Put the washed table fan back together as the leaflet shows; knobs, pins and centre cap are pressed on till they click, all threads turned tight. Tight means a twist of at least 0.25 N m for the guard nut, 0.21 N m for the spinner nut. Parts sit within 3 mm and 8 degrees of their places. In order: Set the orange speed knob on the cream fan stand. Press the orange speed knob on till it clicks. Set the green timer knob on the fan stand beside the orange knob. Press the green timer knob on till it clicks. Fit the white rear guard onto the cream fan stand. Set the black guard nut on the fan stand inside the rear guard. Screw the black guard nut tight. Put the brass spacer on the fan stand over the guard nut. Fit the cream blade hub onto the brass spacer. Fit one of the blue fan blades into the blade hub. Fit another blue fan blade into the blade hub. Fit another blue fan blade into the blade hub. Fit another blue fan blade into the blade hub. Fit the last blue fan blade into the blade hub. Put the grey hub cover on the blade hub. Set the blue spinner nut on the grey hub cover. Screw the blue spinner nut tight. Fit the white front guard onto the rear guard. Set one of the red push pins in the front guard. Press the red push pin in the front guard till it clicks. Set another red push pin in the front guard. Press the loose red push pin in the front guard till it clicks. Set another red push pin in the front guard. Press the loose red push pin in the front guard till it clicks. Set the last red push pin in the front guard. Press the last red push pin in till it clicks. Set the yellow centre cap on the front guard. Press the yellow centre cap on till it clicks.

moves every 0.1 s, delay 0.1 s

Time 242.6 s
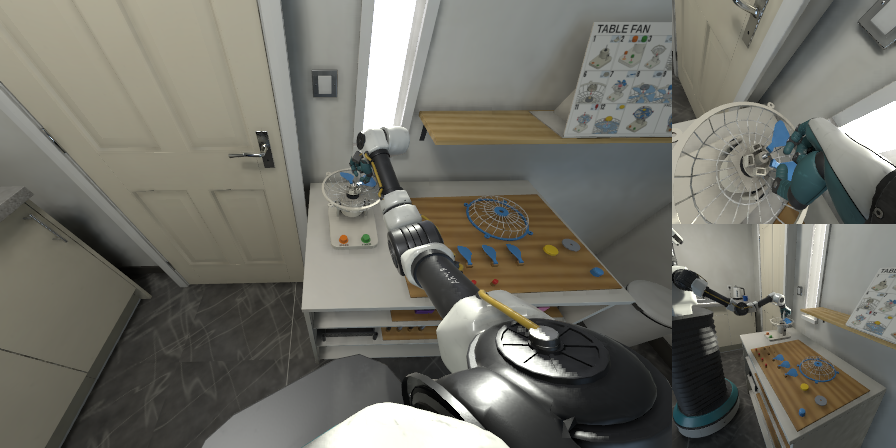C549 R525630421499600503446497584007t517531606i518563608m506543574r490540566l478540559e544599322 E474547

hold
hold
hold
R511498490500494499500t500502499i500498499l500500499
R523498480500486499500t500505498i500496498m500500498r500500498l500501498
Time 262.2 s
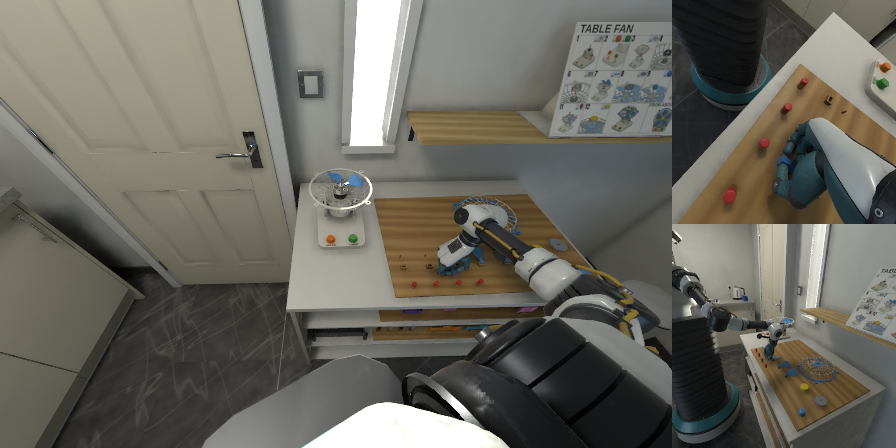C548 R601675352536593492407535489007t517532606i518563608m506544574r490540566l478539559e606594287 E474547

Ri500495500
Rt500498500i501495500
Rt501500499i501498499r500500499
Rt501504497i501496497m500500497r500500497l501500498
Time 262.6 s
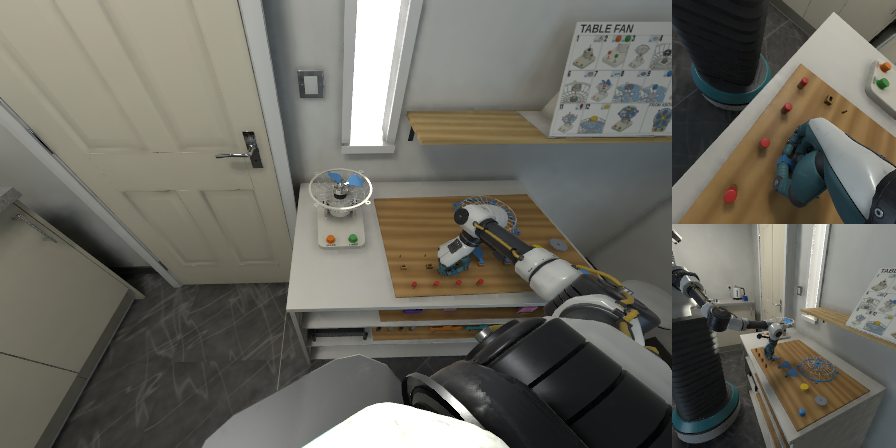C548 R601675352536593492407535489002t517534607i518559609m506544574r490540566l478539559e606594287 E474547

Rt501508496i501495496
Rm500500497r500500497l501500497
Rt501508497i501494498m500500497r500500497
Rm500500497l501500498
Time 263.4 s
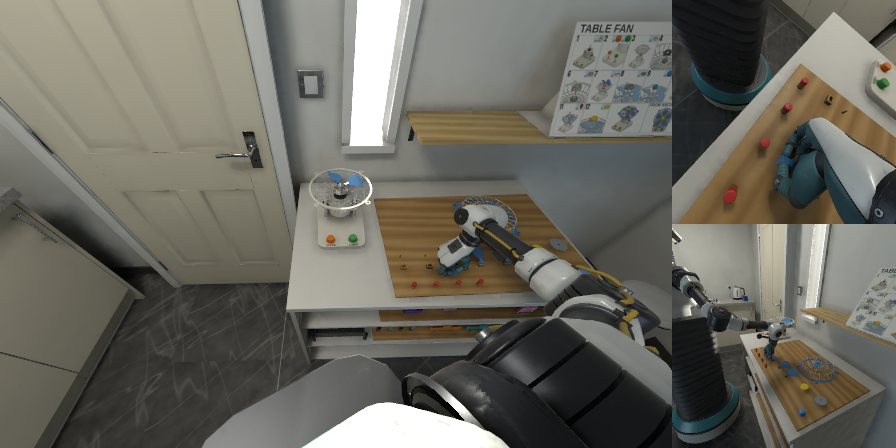C548 R601675352536593492407535489001t518535606i519557608m507544567r490540560l479539554e606594287 E474547

hold
R499497500m500500497l500501498
hold
R499496499m500501498r500501499l500501499
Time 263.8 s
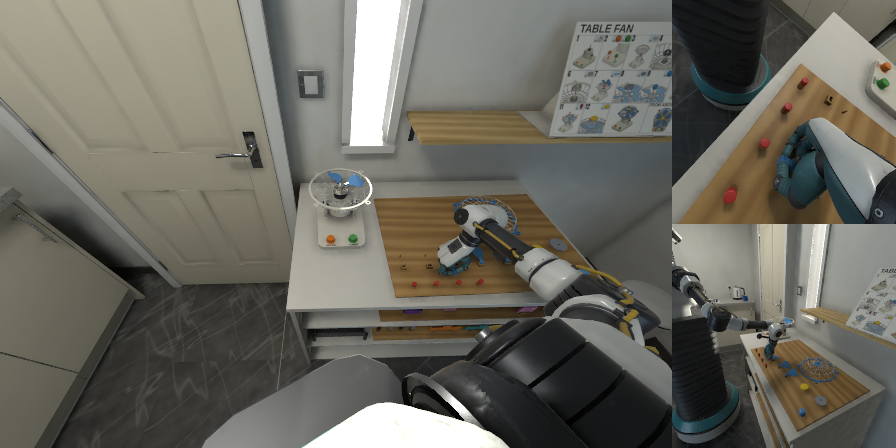C548 R601675352536593492407535489001t518535606i519557608m507544564r490541557l478541552e606594287 E474547

R500493499
R500489499
R499486499t501508496r499501499
R499486499
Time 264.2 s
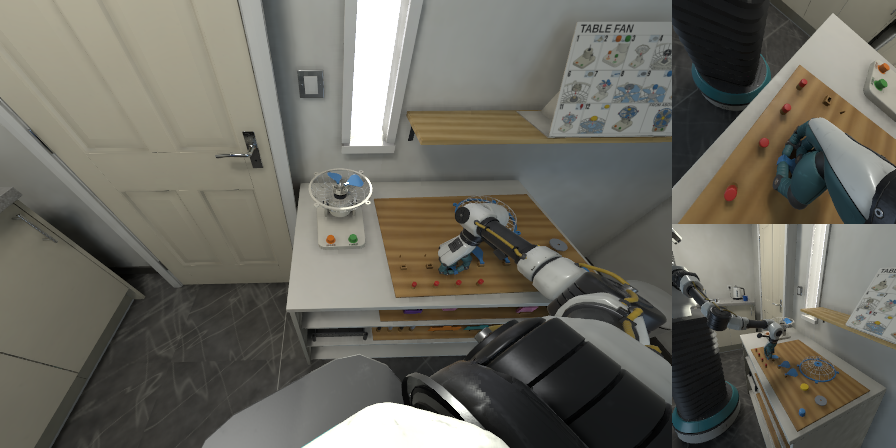C548 R602672352536593492407535489001t518535606i519557608m507545562r490542557l478541551e608591287 E474547

hold
R499495499
hold
hold
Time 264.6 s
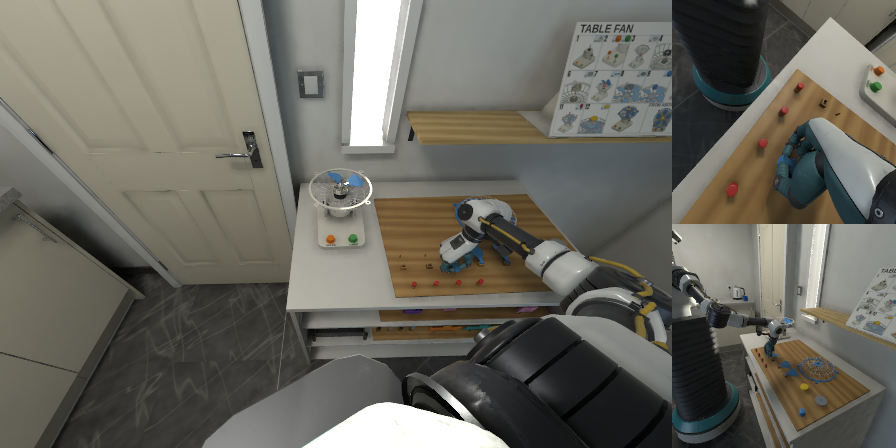C548 R601670352536593492407535489001t518535606i519557608m507545562r490542556l478541551e609589288 E474547

hold
R499487499
R499477500
R496469503500503500500
R491470505500506500500
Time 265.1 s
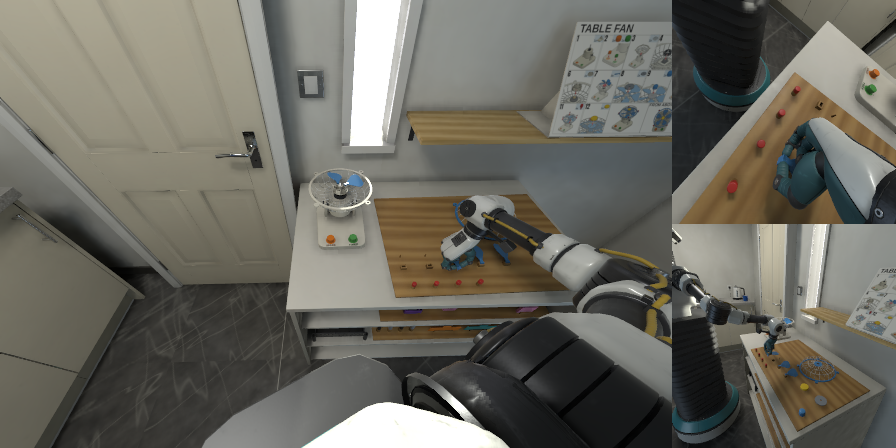C548 R601665352536593492407535489001t518535606i519557608m507545562r490542556l478541551e611584288 E474547

R484472510501512501500
R478475514502517502500
R474478518502520503500
R473479519502521503500
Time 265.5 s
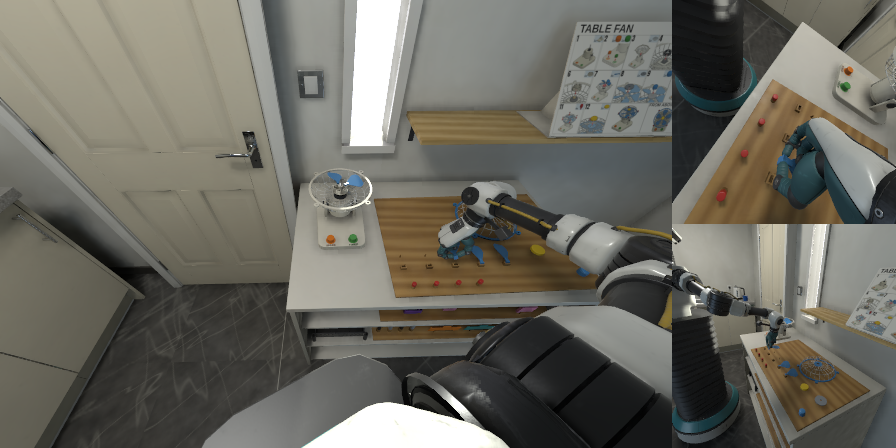C548 R594655358532594487406534508001t518535606i519557608m507545562r490542556l478541551e614573291 E474547

R472480519502521503500
R473480519503521503500
R472480519503521503500
R473481518503521503500
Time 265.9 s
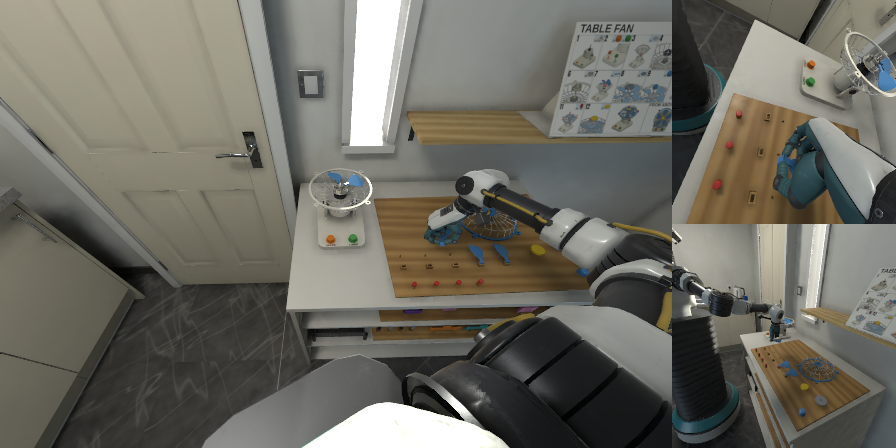C548 R584648365524595482411529534001t518535606i519557608m507545562r490542556l478541551e612575292 E474547

R473481518502521503500
R473481519502521502500
R473481519502522502500
R472482519502522502500
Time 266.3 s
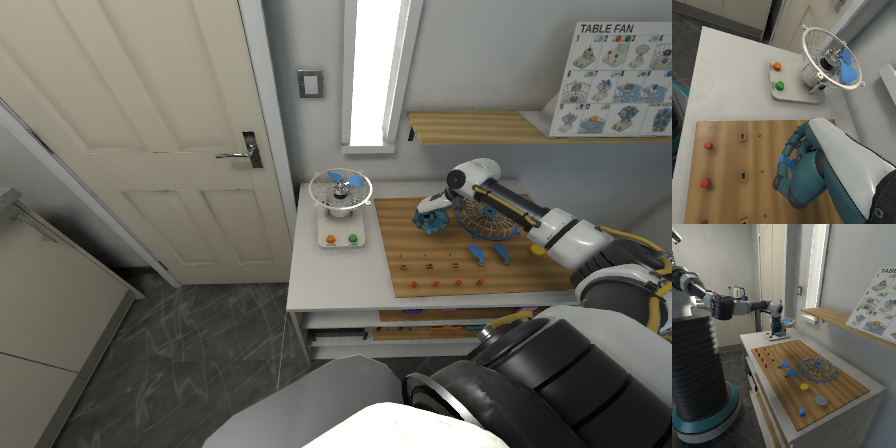C548 R574641372516596478422526558001t518535606i519557608m507545562r490542556l478541551e609582294 E474547

R472483519503522503500
R471485519503521503500
R472486519503521503500
R472487520502521502500
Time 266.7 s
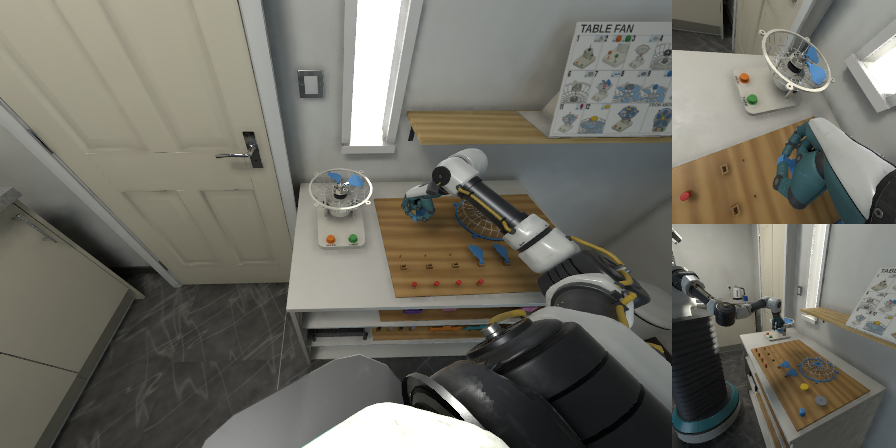C548 R563636379506597478440521577001t518535606i519557608m507545562r490542556l478541551e602592296 E474547

R472488519502521501500
R472490518503521501500
R473492517504521500500
R474492517504521499500
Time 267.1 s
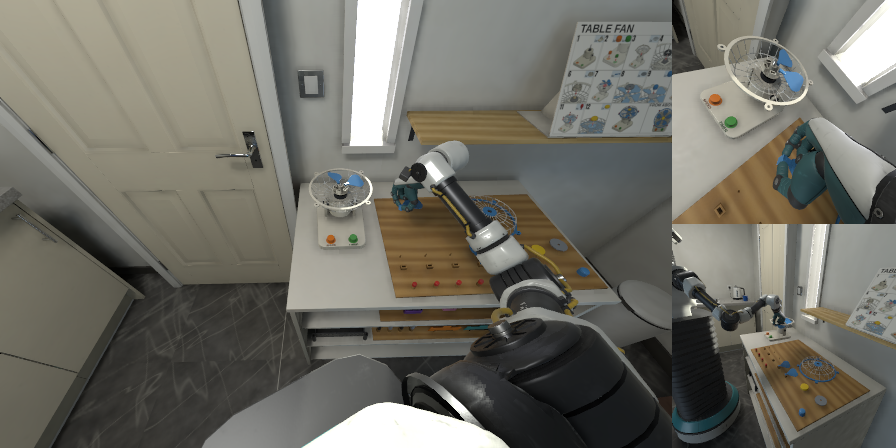C549 R553633386499598481463517591001t518535606i519557608m507545562r490542556l478541551e588604301 E474547

R474493517503521498500
R473494517503521499500
R473495518504521499500
R473496518504521499500
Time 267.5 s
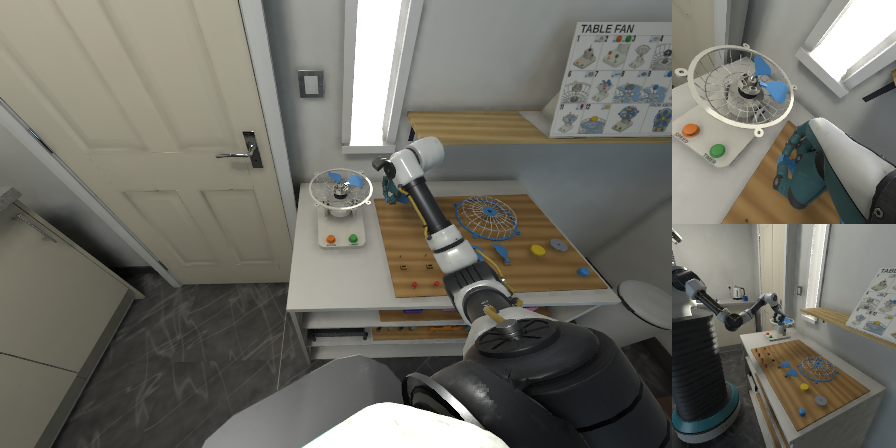C549 R543631393495599486490514598001t518535606i519557608m507545562r490542556l478541551e568613306 E474547

R473497517504521498500
R473498517503521498500
R472498517503521498500t501509495i501494498
R472497517504521498500
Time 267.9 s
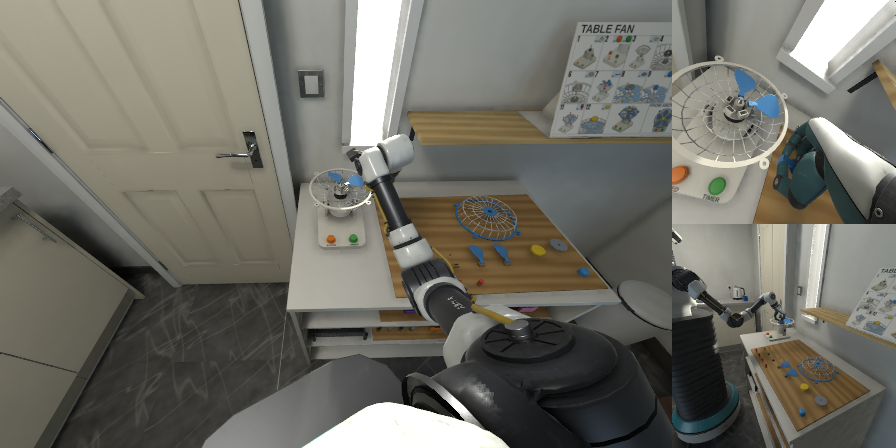C549 R533631400493599491517510598001t518535606i519557608m507545562r490542556l478541551e548614310 E474547

R472498517504521498500
R473498517504521499500
R473498517504521499500
R473498517504521499500
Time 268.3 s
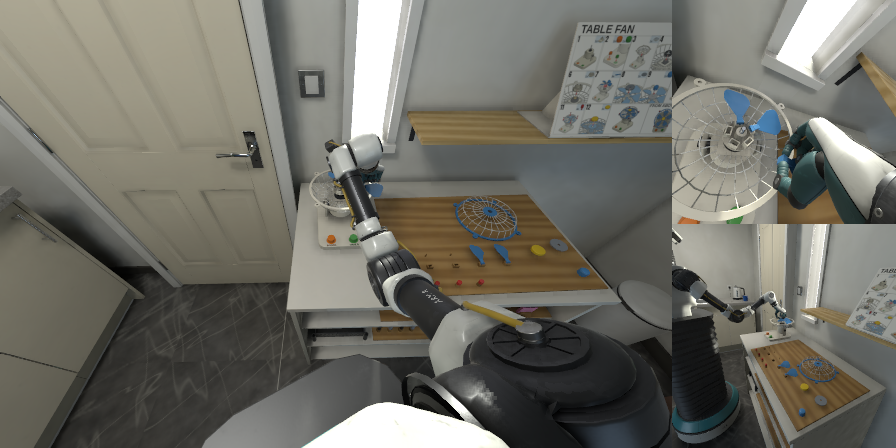C549 R524631406493600496539506592001t518535606i519558608m507545562r490542556l478541551e535611312 E474547

R472498517504521499500
R475498516503519499500
R483498510502513499500
hold
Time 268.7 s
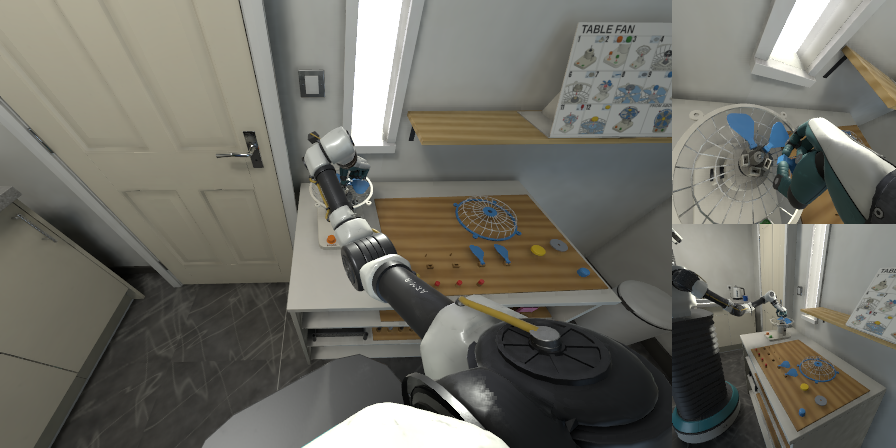C549 R514631414494600502563502578001t518535606i519558608m507545562r490542556l478541551e520601317 E474547

R499498499
hold
hold
hold
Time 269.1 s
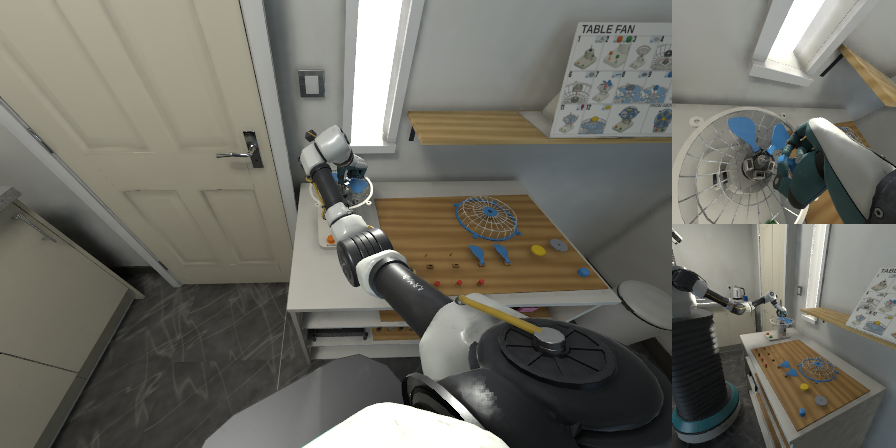C549 R514630414494600502564502577001t518535606i519558608m507545562r490542556l478541551e519601317 E474547

R499504498
R499509497500500499500
R499513497500501499500
R500512497
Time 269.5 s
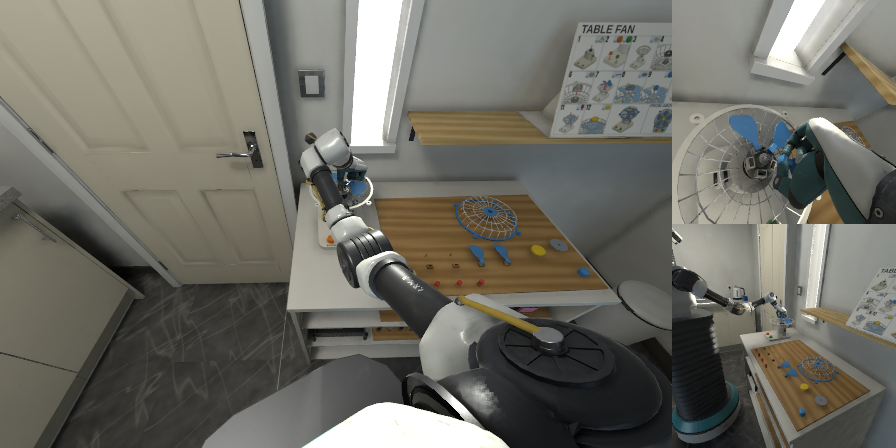C549 R514634413495600502564501577001t518535606i519558608m507545562r490542556l478541551e519602316 E474547

R500507497
R500502498
R499498499500500500500
hold
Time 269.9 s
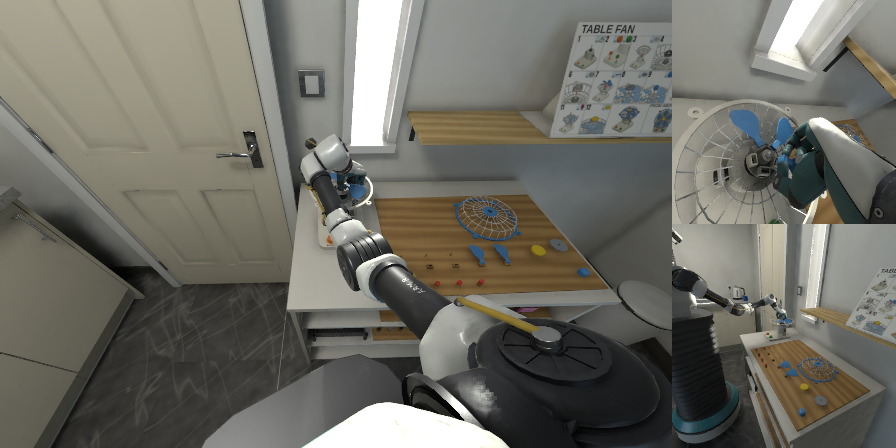C549 R514636413495600502564501576001t518535606i519558608m507545562r490542556l478541551e519602316 E474547

hold
hold
R500500498
R500503498
R500505498
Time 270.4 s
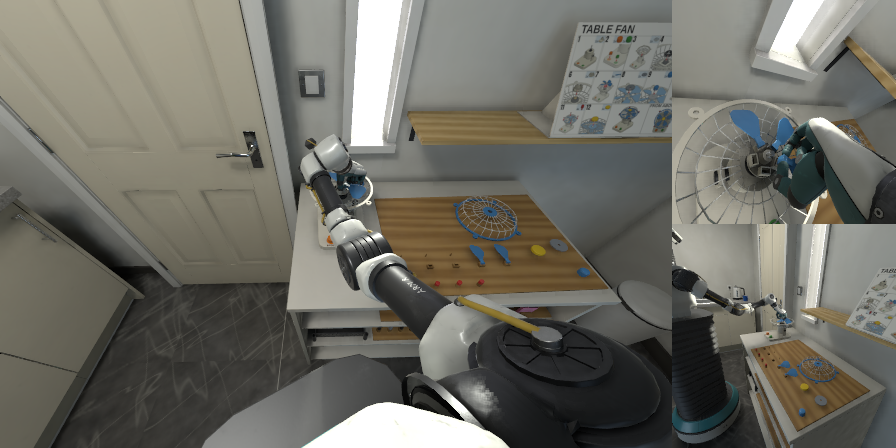C549 R514637413495600502564501576001t518535606i519558608m507545562r490542556l478541551e519602316 E474547

R500504499
R500502499
hold
hold
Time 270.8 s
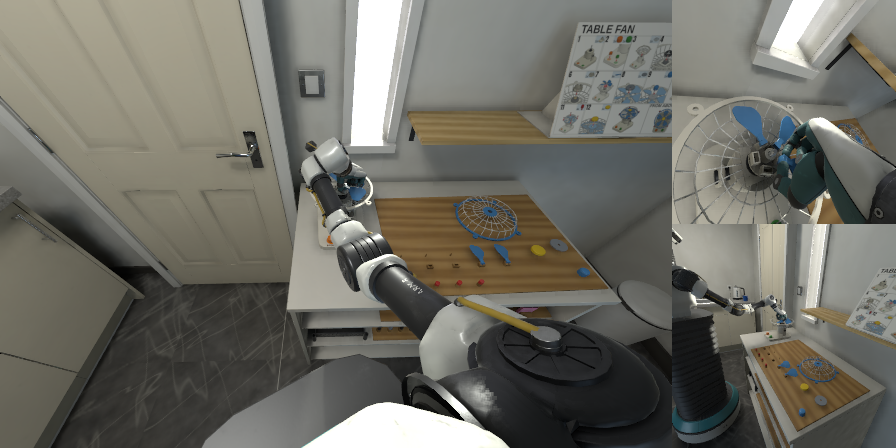C549 R514639413495600502565501576001t518535606i519558608m507545562r490542556l478541551e519603315 E474547

hold
hold
hold
Rt501508496i501493496
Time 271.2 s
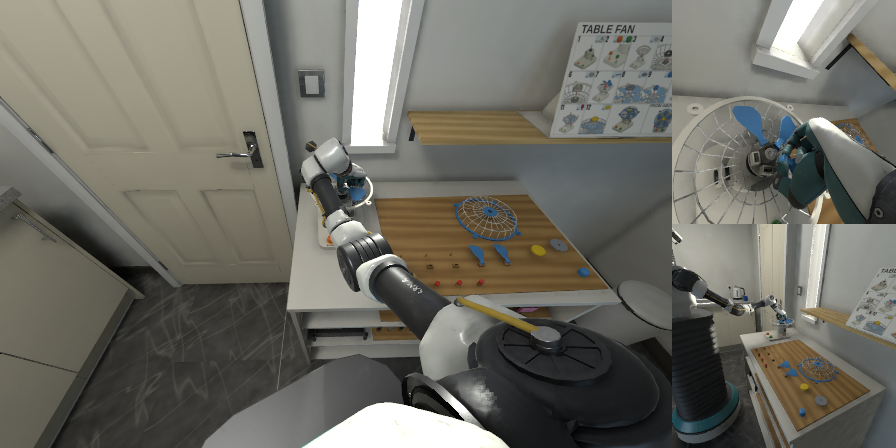C549 R514639413495600502565501576001t518535606i519558608m507545562r490542556l478541551e519603315 E474547

hold
hold
R499499499
R499502499
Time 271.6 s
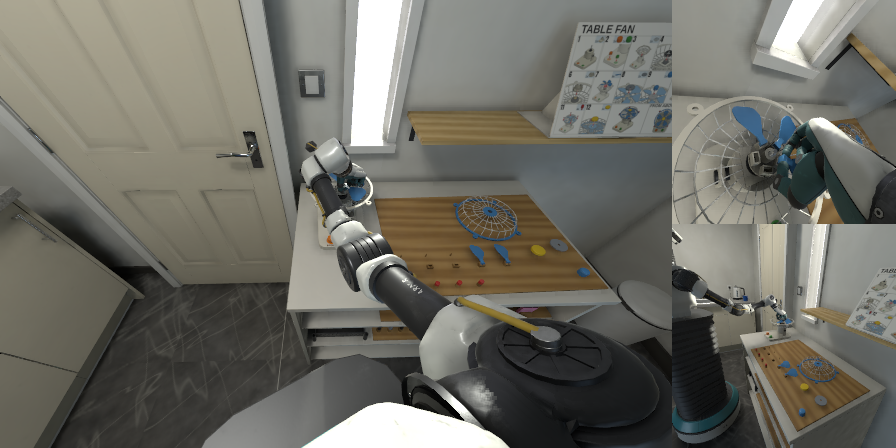C549 R514639413495600502565501576001t518535606i518558608m507545562r490542556l478541551e519603315 E474547

R499502499500496500500
R500501500500491500500
R502499502500483500500
R502499503500475500500
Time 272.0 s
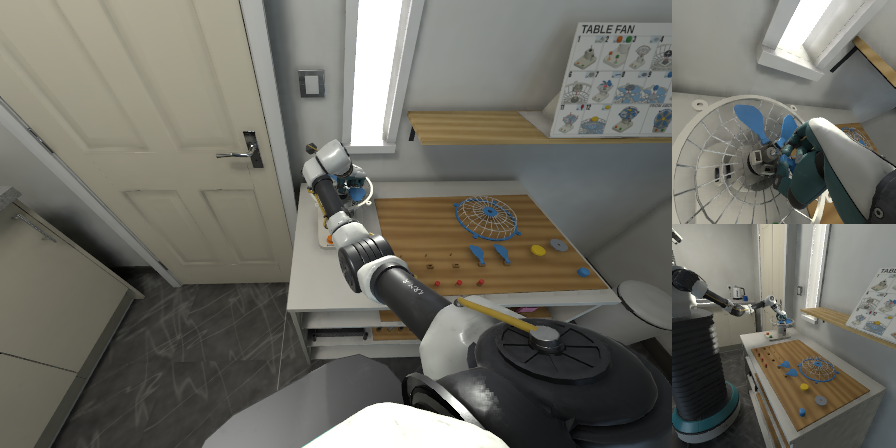C549 R514640414495600501556502583001t518535606i518558608m507545562r490542556l478541551e521604315 E474547

R502498504500469500500
R502498505500467500500
R501498506501467500500
R500498506501468500500
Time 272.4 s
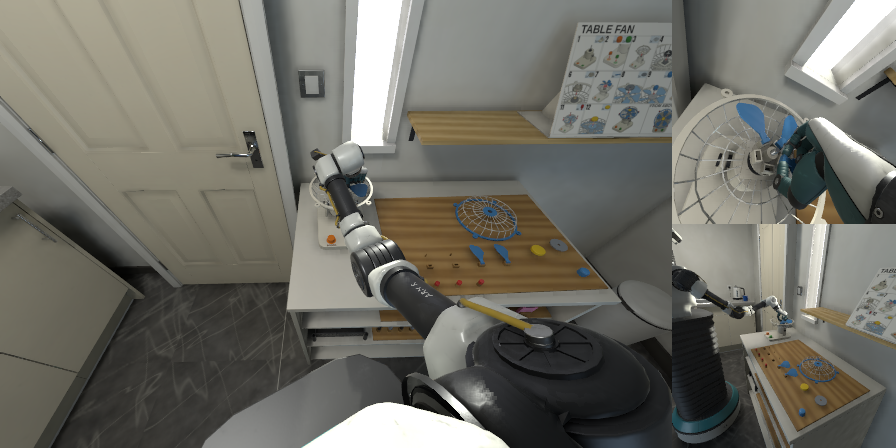C549 R515640416495600499519502598001t518535606i518558608m507545562r490542556l478541551e528607315 E474547

R499498505500468500500
R499498505500467500500
R498498505500467500500
R497498505500467500500
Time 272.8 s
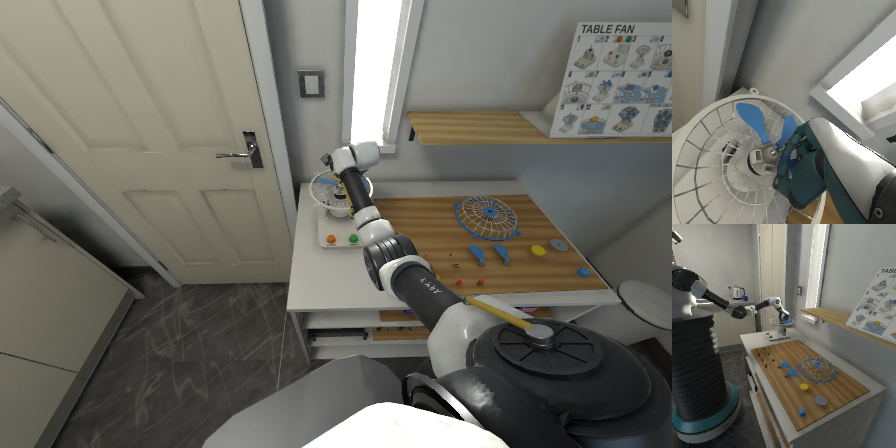C549 R514640418496600498482501598001t518535606i518558608m507545562r490542556l478541551e533605317 E474547

R497498504500471500500
R497498503500477501500
R498498501501485501500
Rt501507496i501493497
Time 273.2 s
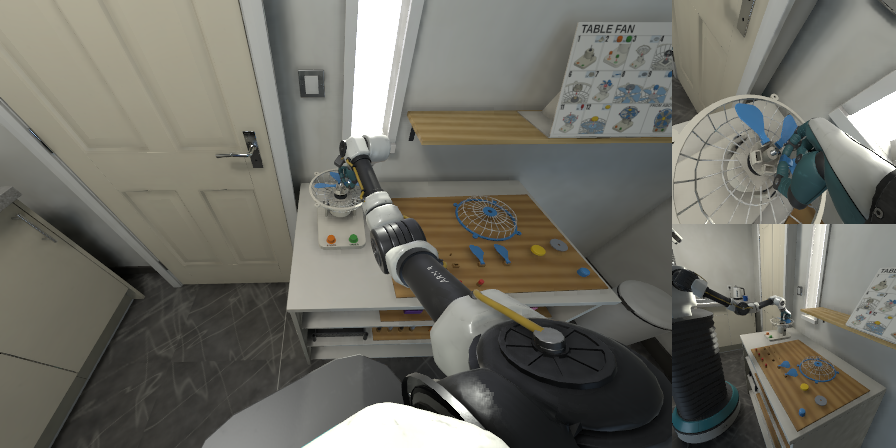C549 R513640420496600496448501586001t518535606i518558608m507545562r490542556l478541551e536597323 E474547

Rt500504498i500497498
Rt500499500i500501500
Rt500498500i500502500
Rt500496500i499504500
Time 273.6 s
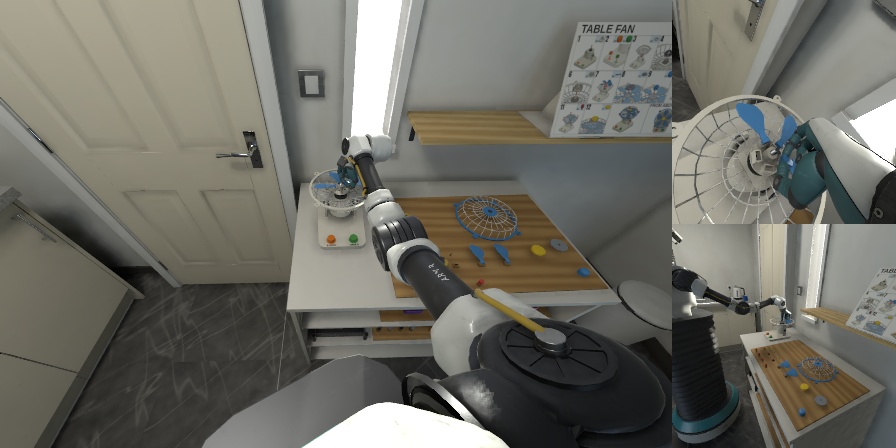C549 R513640420496600497447501585003t518534606i518559608m507545562r490542556l478541551e536597323 E474547

Ri500503500
Rt500499500i500503500m500500501r500500501l500500501
Rm500499505r500498503l500499504
Rm500498507r500498506l500499503
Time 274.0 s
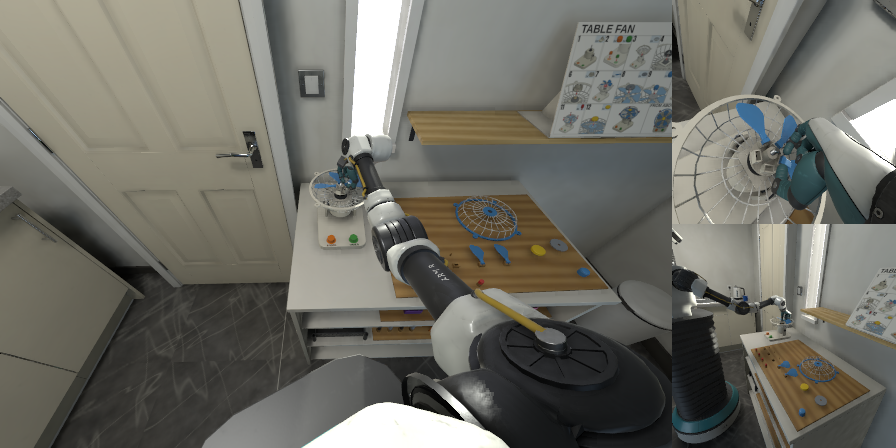C549 R513640420496600497447501585007t518532606i518563608m507544564r490542557l478541552e536597323 E474547

R499493498m500498508r500499504l501498505
R499487498m500500506
R499485498500500499500m500501504r500500502l500500503
Rm500501503l500500502
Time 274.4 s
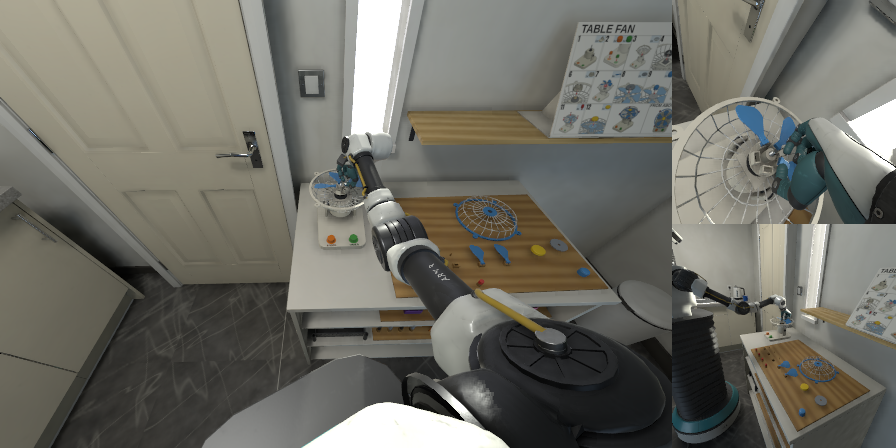C549 R513638420496600497447501585006t518532606i518563608m507543572r490541562l478539557e536597323 E474547

Rr500500502
Rr500500502l501500501
Rr500500502l501500501
R500498499r500500502
hold
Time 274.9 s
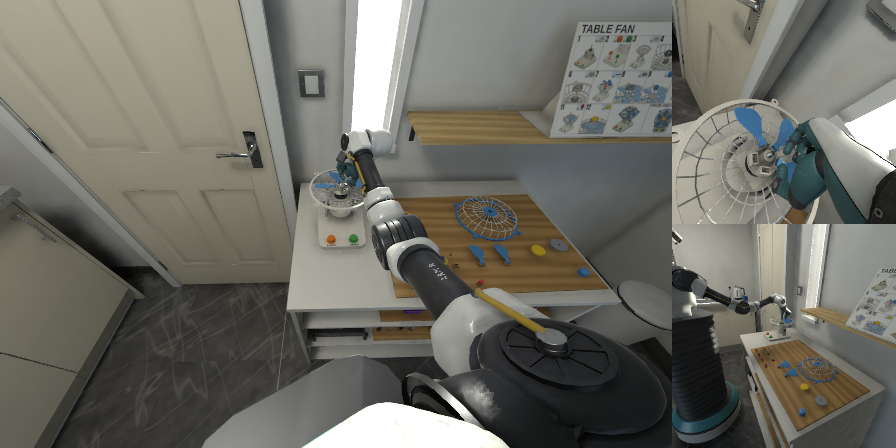C549 R513636420497600497447501585007t518532606i518563608m507543574r490540565l479539559e536597323 E474547

R500494498
R500487498
R500482498
R500480499
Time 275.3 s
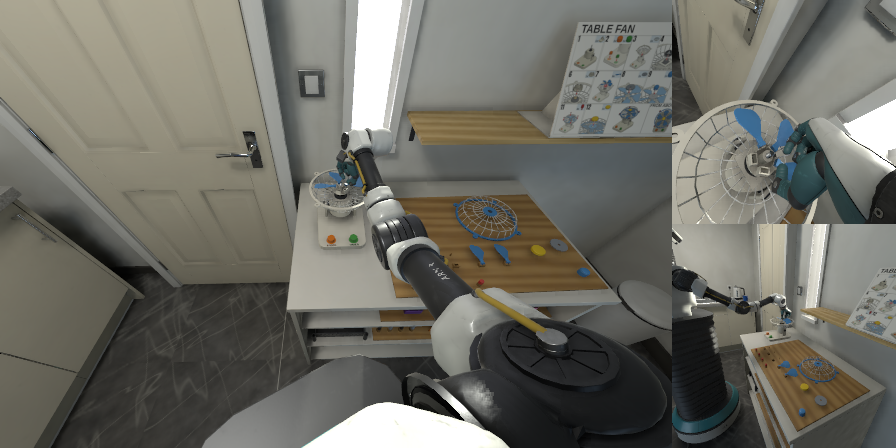C549 R513634420497600496447501585007t518532606i518563608m507543574r490540566l479539559e536596324 E474547

R499485498
R499491498
R499496498
hold
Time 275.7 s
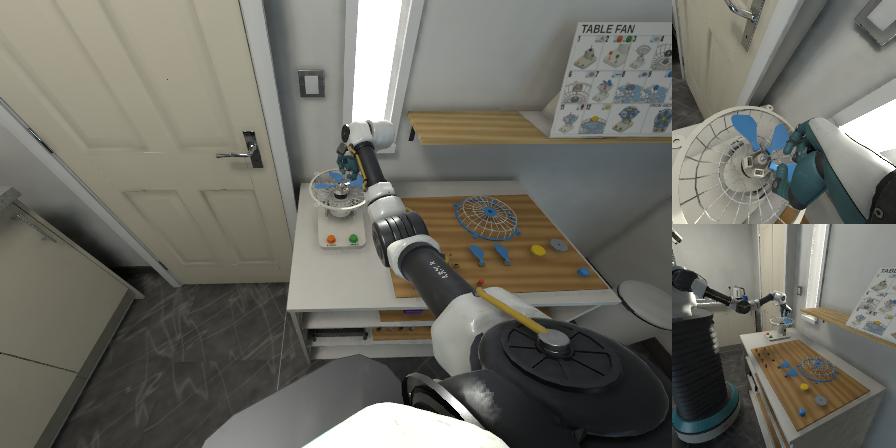C549 R513630420497600497447501585007t518532606i518563608m507543574r490540566l479539559e536595324 E474547

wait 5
R511498488500494500500i500499499
R524498477500487500500t500503499i500496498m500500499r500500499l500500499
R539498465500481499500t500502499i500498499r501500500l501500500
R547498458500477499500t500504499i500496499m500500498r500500498l500500499
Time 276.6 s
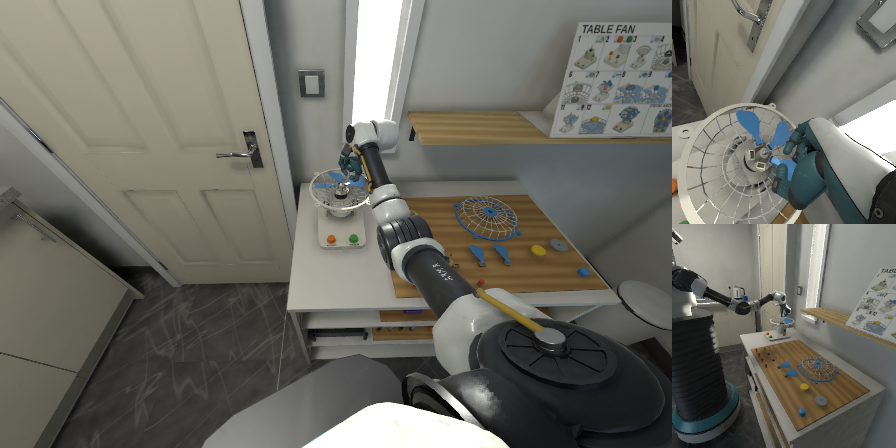C549 R519630415497600496439501579004t518533606i518561607m507543574r490540565l478539559e546600321 E474547

R551500454500474498500t500499501i500501501m500500501r500500501l500500501
R551504454500473498500
R550510455500473498500
R549516456500474499500
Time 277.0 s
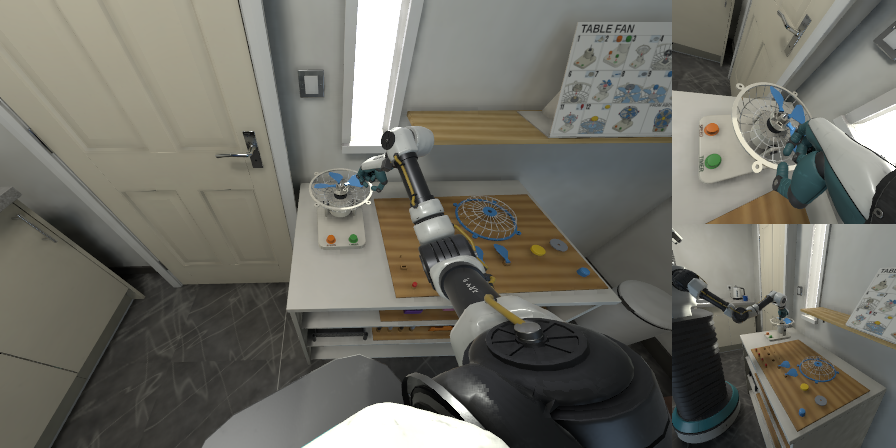C549 R535631402501600497420502559004t518533606i518561607m507543574r490540566l478539559e564604315 E474547

R547523457500475499500
R546529458500476499500
R543534460500478499500
R542537462500479499500
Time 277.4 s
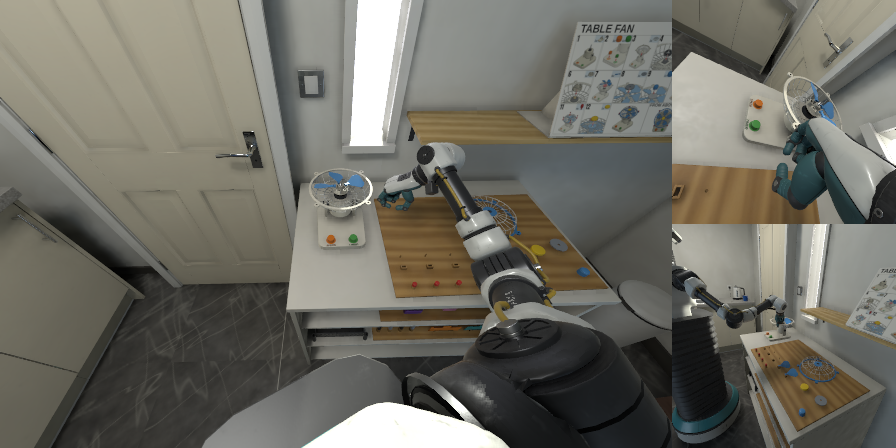C549 R554641385504600498404504527005t518533606i518561607m507543574r490540566l478539560e591600303 E474547

R541539463500479499500
R539539465500480499500
R534533470500483500500
R527526475500486500500
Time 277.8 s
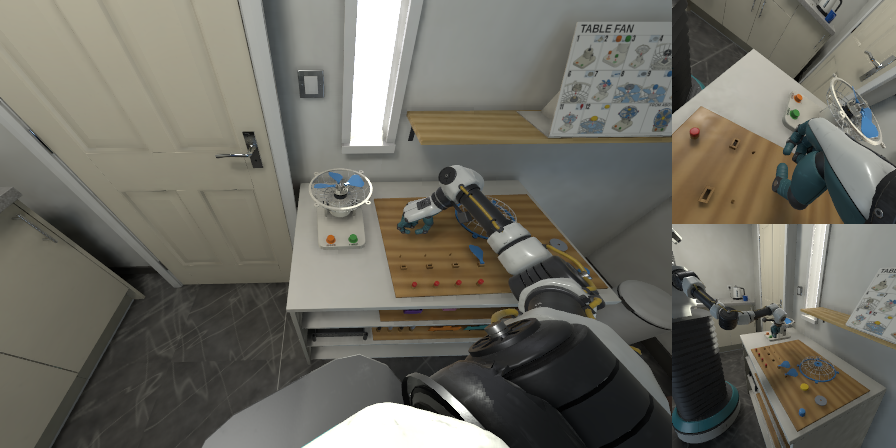C548 R570656372505600500400505502005t518533606i518561607m507543574r490540566l478539560e599596296 E474547

R516515485500491500500
R506506492500496499500
hold
hold
